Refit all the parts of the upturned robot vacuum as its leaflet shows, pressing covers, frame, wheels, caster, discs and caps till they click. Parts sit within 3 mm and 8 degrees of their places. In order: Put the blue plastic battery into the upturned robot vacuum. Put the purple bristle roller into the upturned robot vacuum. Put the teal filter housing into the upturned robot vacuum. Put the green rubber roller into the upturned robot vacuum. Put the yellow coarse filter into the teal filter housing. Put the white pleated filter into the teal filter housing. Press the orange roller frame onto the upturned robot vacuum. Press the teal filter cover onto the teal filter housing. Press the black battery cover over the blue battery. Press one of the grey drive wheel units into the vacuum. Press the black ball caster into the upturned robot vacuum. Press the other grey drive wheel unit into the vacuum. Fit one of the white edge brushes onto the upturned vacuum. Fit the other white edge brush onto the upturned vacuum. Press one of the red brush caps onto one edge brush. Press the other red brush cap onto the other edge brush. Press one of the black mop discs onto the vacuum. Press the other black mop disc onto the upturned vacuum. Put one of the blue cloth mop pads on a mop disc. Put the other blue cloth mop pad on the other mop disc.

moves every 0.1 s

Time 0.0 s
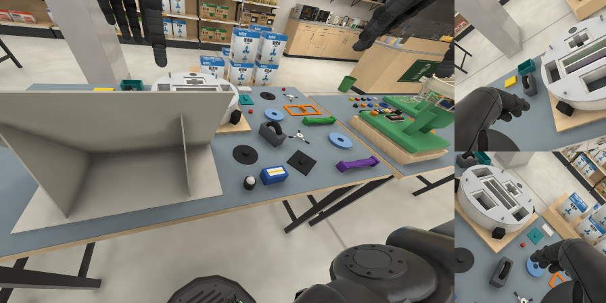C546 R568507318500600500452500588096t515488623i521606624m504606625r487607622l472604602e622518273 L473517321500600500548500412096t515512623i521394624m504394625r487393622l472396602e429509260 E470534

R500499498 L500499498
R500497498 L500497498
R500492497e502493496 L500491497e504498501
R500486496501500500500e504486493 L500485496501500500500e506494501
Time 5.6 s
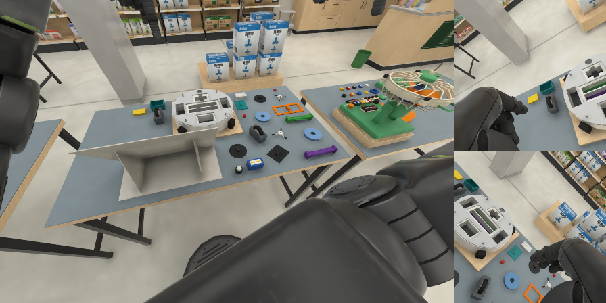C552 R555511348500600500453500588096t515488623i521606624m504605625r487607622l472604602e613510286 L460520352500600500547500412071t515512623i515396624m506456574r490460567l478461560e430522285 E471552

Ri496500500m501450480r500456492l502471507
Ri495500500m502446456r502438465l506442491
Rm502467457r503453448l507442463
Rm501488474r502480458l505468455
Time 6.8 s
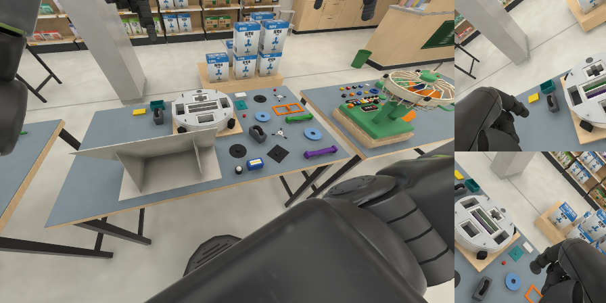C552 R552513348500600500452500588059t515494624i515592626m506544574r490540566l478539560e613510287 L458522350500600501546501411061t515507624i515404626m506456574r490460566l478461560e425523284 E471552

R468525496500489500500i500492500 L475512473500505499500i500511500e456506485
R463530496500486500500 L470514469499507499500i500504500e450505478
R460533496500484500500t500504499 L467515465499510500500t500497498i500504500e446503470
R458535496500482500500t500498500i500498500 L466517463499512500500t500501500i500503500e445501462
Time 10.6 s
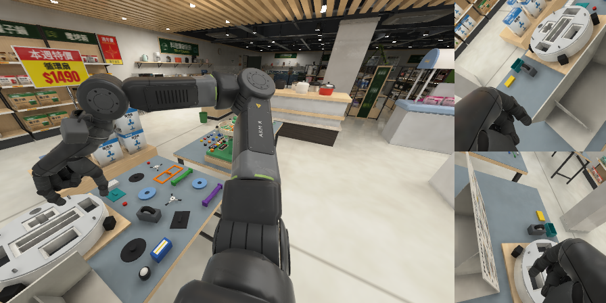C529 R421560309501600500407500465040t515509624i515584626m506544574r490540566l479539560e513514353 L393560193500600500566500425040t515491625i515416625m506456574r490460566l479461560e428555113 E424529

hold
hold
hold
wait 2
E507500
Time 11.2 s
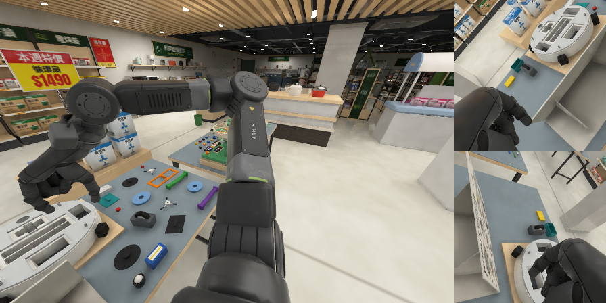C528 R420560308501600500407500463040t515509624i515584626m506544574r490540566l479539560e511515353 L393561191500600500567500426040t515491625i515416625m506456574r490460566l479461560e430555111 E423529

E526500
E553501
E583502
E611503
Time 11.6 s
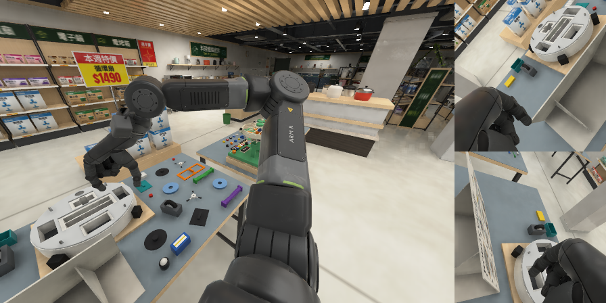C529 R441560324500600500401500486040t515509624i515584626m506544574r490540566l479539560e541514347 L387560217500600500547500412040t515491625i515416625m506456574r490460566l479461560e404555131 E437529

E635504
E653505
E664505
E666505
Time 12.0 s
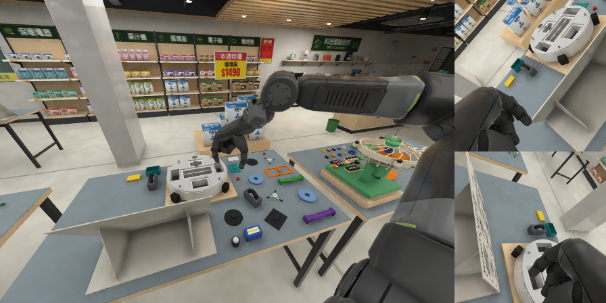C530 R512560340500600499413500549040t515509624i515584626m506544574r490540566l479539560e604514297 L404560288500600500484500401040t515491625i515416625m506456574r490460566l479461560e365554209 E474530

E660505
E647504
E625504
E599503
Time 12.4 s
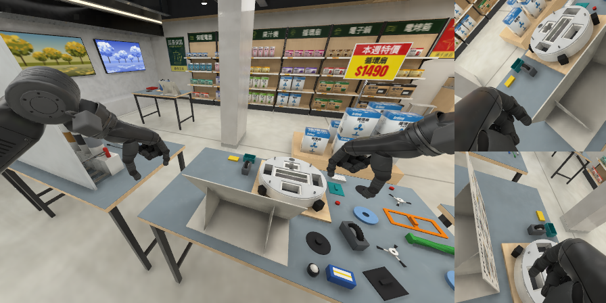C532 R575559311500600499458500591040t515509624i515584626m506544574r490540566l479539560e625513223 L457559332500600500429500429040t515491625i515416625m506456574r490460566l479461560e379554291 E510531

E568502
hold
hold
hold
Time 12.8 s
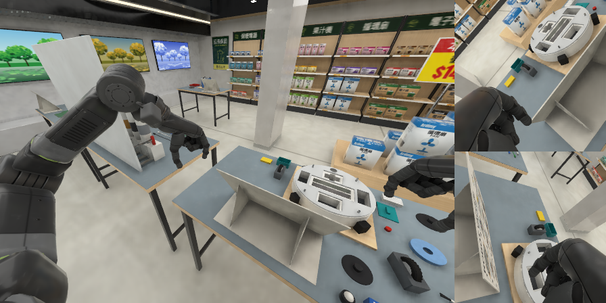C532 R588559297500600500475500597040t515509624i515584626m506544574r490540566l479539560e622513201 L475559338500600500418500443040t515491625i515416625m506456574r490460566l479461560e392554311 E520531

hold
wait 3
B500500499
B500498496
B500496490
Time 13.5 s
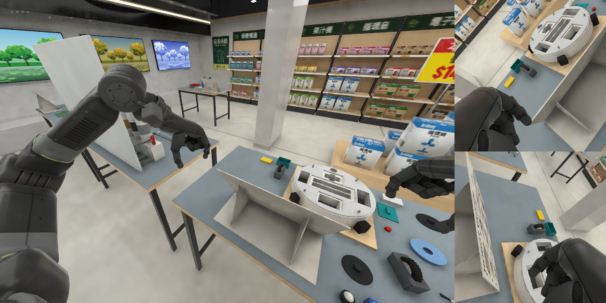C532 R588559297500600499475500597040t515509624i515584626m506544574r490540566l479539560e622513201 L476559338500600500418500443040t515491625i515416625m506456574r490460566l479461560e392554311 E520531

B500493484
B501491478
B501488472
B500486465
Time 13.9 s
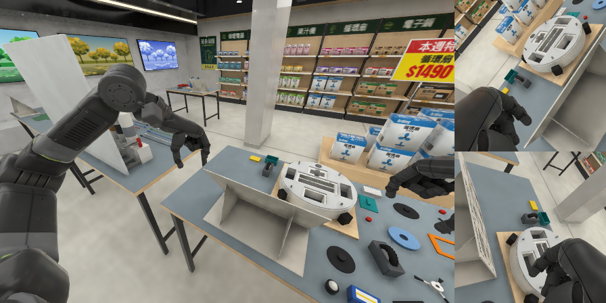C532 R588559297500600499475501597040t515509624i515584626m506544574r490540566l479539560e622513202 L476559338500600500418500443040t515491625i515416625m506456574r490460566l479461560e391554310 E520531

B500484461
B501482455
B501480450
B500477445
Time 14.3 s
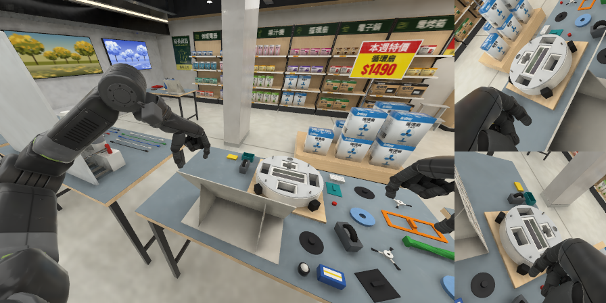C532 R588559297500600499475500597040t515509624i515584626m506544574r490540566l479539560e621513203 L476559338500600500418500443040t515491625i515416625m506456574r490460566l479461560e390554309 E520531

B500476441
B500474436
B500472433
B500471429
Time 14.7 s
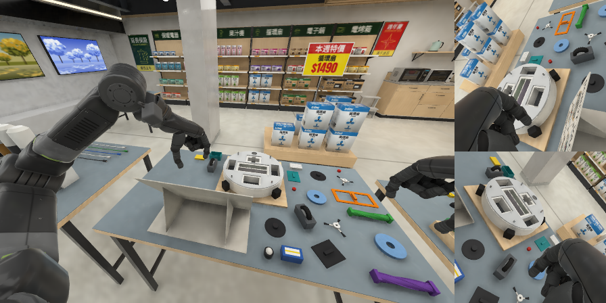C532 R588559297500600499475500597040t515509624i515584626m506544574r490540566l479539560e621513204 L476559338500600500418500443040t515491625i515416625m506456574r490460566l479461560e389554309 E520531

B500470425
B500468422
B500467421
B500467418
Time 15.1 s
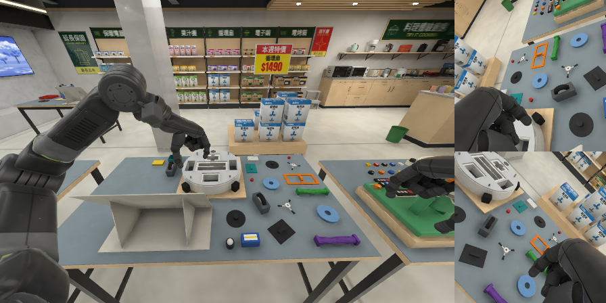C532 R588559297500600499475500597040t515509624i515584626m506544574r490540566l479539560e621513204 L476559338500600500418500443040t515491625i515416625m506456574r490460566l479461560e388554308 E520531

B500466416
B499465415
B499465416
B499465414
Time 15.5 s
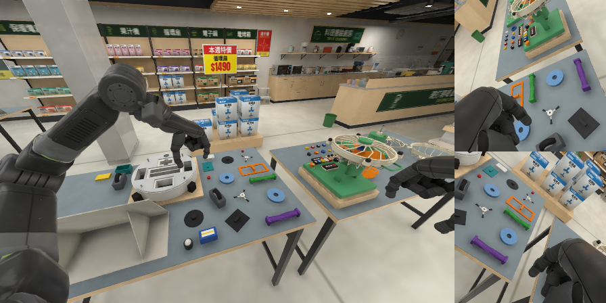C532 R588559297500600499475500597040t515509624i515584626m506544574r490540566l479539560e621513205 L476559338500600500418499443040t515491625i515416625m506456574r490460566l479461560e388554308 E520531

B500466415
B500465415
B500465415
B499466417
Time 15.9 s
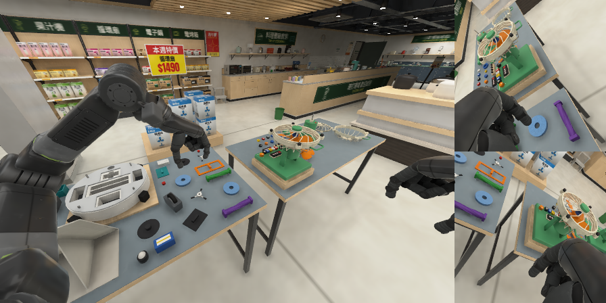C532 R588559297499600499475500597040t515509624i515584626m506544574r490540566l479539560e621513204 L476559338500600500418499443040t515491625i515416625m506456574r490460566l479461560e388554308 E520531

B499467419
B500468420
B500469423
B500470427
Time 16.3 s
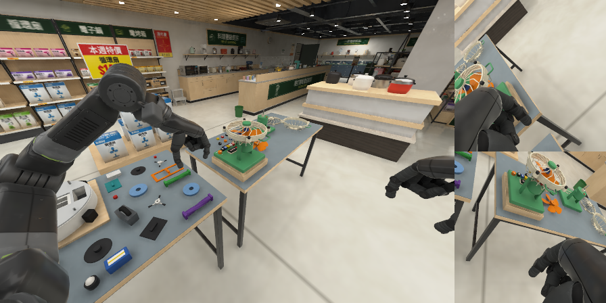C532 R588559297500600499475500597040t515509624i515584626m506544574r490540566l479539560e621513204 L476559338500600500418499443040t515491625i515416625m506456574r490460566l479461560e388554309 E520531

B500471430
B500473434
B500474438
B500476442
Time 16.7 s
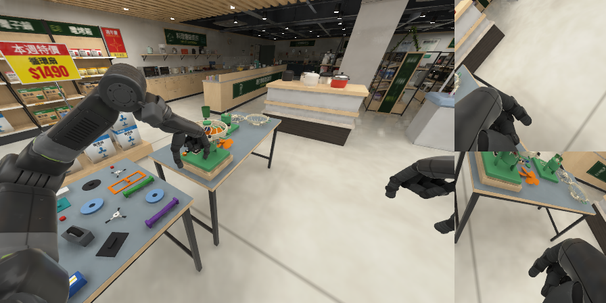C532 R588559297499600500475500597040t515509624i515584626m506544574r490540566l479539560e621513203 L476559338500600500418499443040t515491625i515416625m506456574r490460566l479461560e389554309 E520531

B501479447
B501481452
B500482456
B500485462
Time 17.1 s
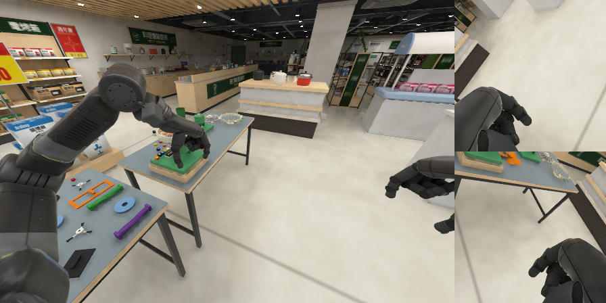C532 R588559297499600500475500597040t515509624i515584626m506544574r490540566l479539560e621513202 L476559338500600500418499443040t515491625i515416625m506456574r490460566l479461560e390554310 E520531

B501487468
B501489474
B500491480
B500494485
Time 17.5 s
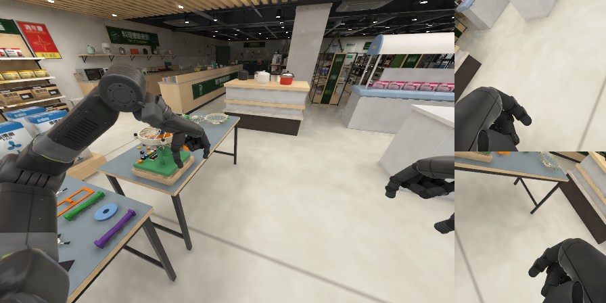C532 R588559297499600500475500597040t515509624i515584626m506544574r490540566l479539560e621513201 L476559338500600500418499443040t515491625i515416625m506456574r490460566l479461560e391554311 E520531

B500497491
hold
B503500500
B507500501
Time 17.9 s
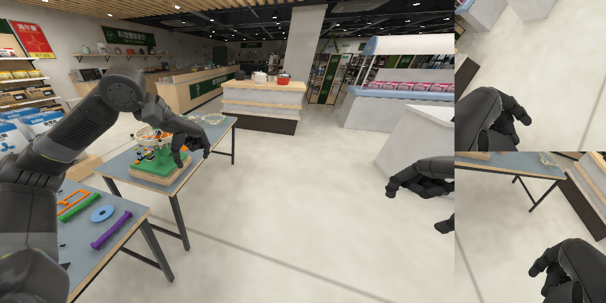C532 R588559297500600500475500597040t515509624i515584626m506544574r490540566l479539560e622513201 L476559338500600500418500443040t515491625i515416625m506456574r490460566l479461560e392554312 E520531

B512500500
B516500500
B521500500
B524500500
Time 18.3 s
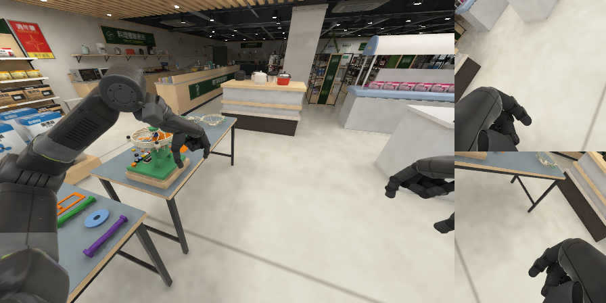C532 R588559297500600500475500597040t515509624i515584626m506544574r490540566l479539560e621513200 L476559338500600500418500443040t515491625i515416625m506456574r490460566l479461560e392554311 E520531

B529501500
B532501500
B536500500
B540500501
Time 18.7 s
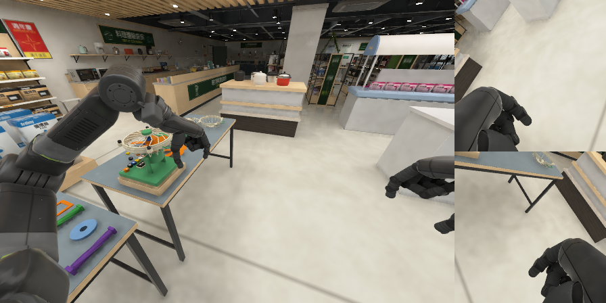C532 R588559297500600500475500597040t515509624i515584626m506544574r490540566l479539560e621513199 L476559338500600500418500443040t515491625i515416625m506456574r490460566l479461560e392554310 E520531

B543501501
B547501500
B551500500
B553500500
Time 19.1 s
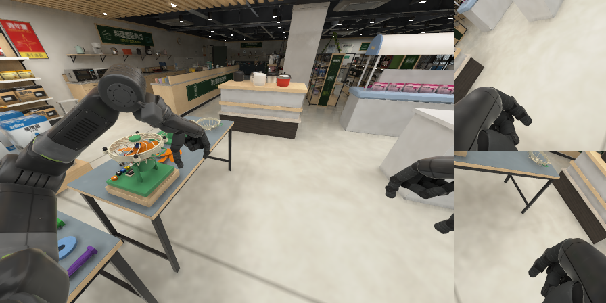C532 R588559297500600500475500597040t515509624i515584626m506544574r490540566l479539560e621513198 L476559338500600500418500443040t515491625i515416625m506456574r490460566l479461560e391554309 E520531

B555501500
B558501500
B561501501
B563500501
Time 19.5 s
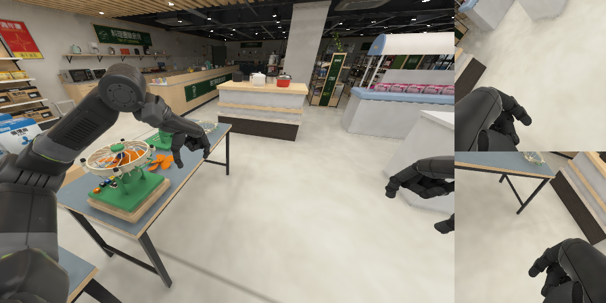C532 R588559297500600500475500597040t515509624i515584626m506544574r490540566l479539560e621513198 L476559338500600500418500443040t515491625i515416625m506456574r490460566l479461560e391554309 E520531

B565500500
B567501500
B567501500
B568501500
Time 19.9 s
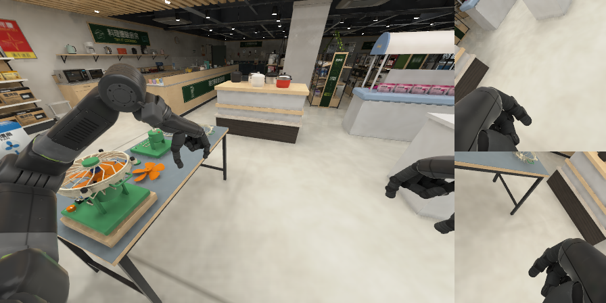C532 R588559297500600499475500597040t515509624i515584626m506544574r490540566l479539560e620513197 L476559338500600500418500443040t515491625i515416625m506456574r490460566l479461560e391554308 E520531

B570501500
B570501501
B569500501
B569500500
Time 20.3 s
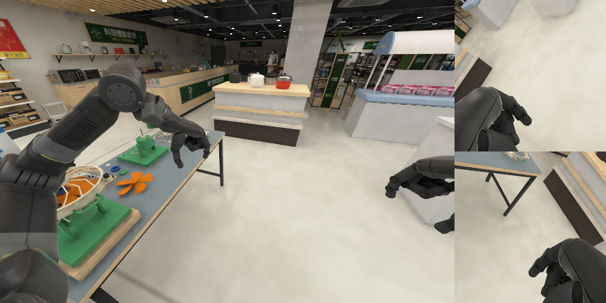C532 R588559297500600499475500597040t515509624i515584626m506544574r490540566l479539560e620513197 L476559338500600500418500443040t515491625i515416625m506456574r490460566l479461560e391554308 E520531

B570501500
B569501500
B567501500
B567501500
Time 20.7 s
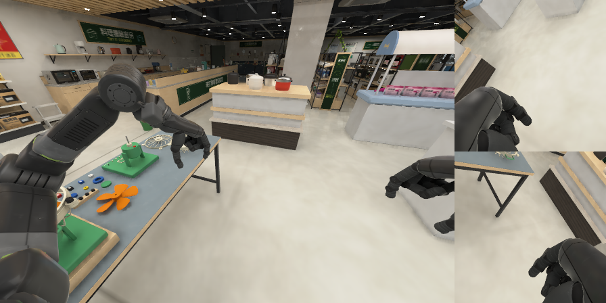C532 R588559297500600499475500597040t515509624i515584626m506544574r490540566l479539560e620513197 L476559338500600500418500443040t515491625i515416625m506456574r490460566l479461560e391554308 E520531

B564501501
B564500501
B561500500
B559501500
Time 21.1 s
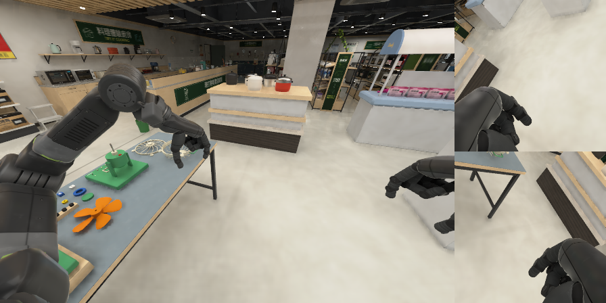C532 R588559297500600499475500597040t515509624i515584626m506544574r490540566l479539560e620513197 L476559338500600500418500443040t515491625i515416625m506456574r490460566l479461560e391554308 E520531

B556501500
B553501501
B551501500
B548500500
